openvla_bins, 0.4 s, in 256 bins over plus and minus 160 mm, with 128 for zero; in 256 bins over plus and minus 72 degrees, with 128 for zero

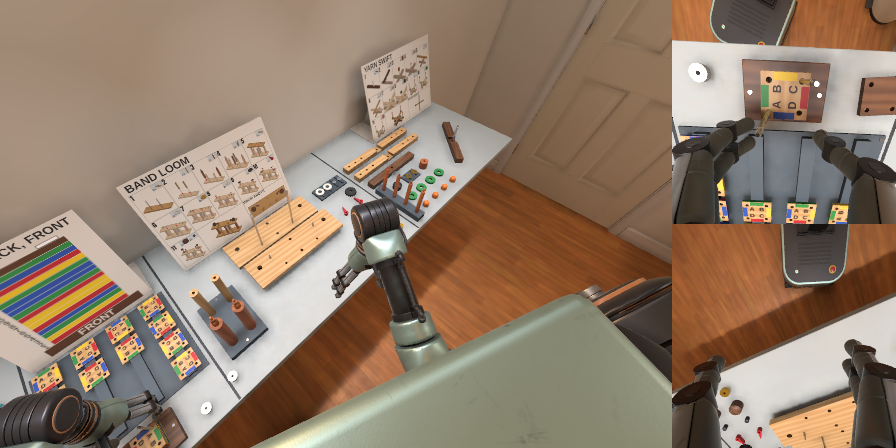R 70 134 716, 0 60 80, -92 30 -23, 126, tips 0 -75 146, 12 74 147, -12 74 147. L -418 416 601, 0 60 80, -71 56 -42, 63, tips 0 41 146, 12 -40 147, -12 -39 146. Base. Camera 787, 0 -60 -80

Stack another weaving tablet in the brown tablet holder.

128 128 128 128 128 128 255 128 128 128 128 128 128 128 128 128 60 111 143 128 128 128 129 128 128 128 128 128 128 128 128 128 128 128 128
